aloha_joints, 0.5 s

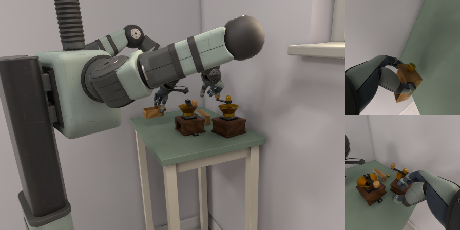R joints 116 50 69 122 36 16 -4, 504 -65 204, 2 65 -76, 100 -3 -1, 25, tips 13 21 104, 20 58 105, 5 58 105, -8 34 55. L joints 116 -3 17 76 69 -33 36, 514 286 80, -33 9 -94, -26 -97 0, 51, tips 13 -8 104, 20 -72 105, 5 -72 105, -8 -35 48. Torso joints 759. Base. Camera -209 -808 429, 57 77 -28, 79 -61 -7
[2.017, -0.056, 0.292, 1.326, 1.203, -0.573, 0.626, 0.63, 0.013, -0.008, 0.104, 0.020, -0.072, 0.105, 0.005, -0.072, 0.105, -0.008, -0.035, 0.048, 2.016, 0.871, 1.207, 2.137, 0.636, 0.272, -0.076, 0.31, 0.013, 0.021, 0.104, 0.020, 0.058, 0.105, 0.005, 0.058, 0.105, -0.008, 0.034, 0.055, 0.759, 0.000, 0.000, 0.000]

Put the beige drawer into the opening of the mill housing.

[2.188, 0.021, 0.372, 1.745, 1.060, -0.232, 0.619, 0.45, 0.014, -0.026, 0.102, 0.019, -0.064, 0.105, 0.005, -0.062, 0.103, -0.008, -0.035, 0.047, 2.016, 0.871, 1.207, 2.136, 0.636, 0.271, -0.076, 0.31, 0.013, 0.021, 0.104, 0.020, 0.058, 0.105, 0.005, 0.057, 0.105, -0.008, 0.033, 0.055, 0.759, 0.000, 0.000, 0.000]
